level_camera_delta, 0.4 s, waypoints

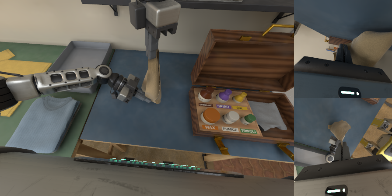R 11 198 269, 0 100 0, 47 0 -88, 2. L 6 425 261, 85 47 -25, 28 1 96, 2. Base. Head 5 58. Camera 485, 0 85 53, 100 0 0

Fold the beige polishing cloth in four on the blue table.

R502500502499502501498 L494495502500499500498 B500500500
